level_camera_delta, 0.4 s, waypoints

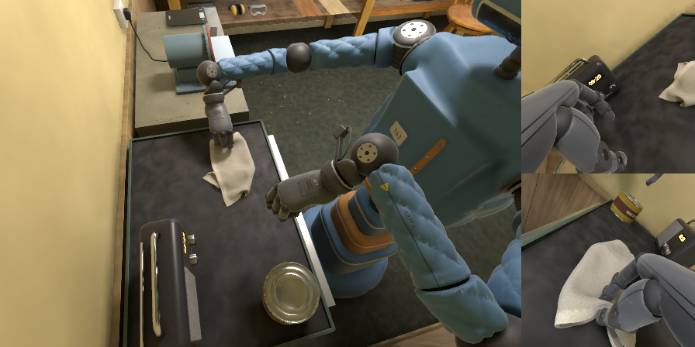R -85 651 532, 3 99 -10, 25 -11 -96, 0, tips 16 36 125, 24 58 125, 6 44 75, -13 41 67. L 79 505 235, -7 100 -1, 97 7 23, 28, tips 17 -16 123, 26 -77 125, 6 -44 75, -13 -41 67. Camera 670, 4 84 54, 100 -4 0

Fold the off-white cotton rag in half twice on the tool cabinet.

R501505500500500500501t503518494i499483494m500500496r500500496 L500500499t500500500i500500500m500500500r500500500
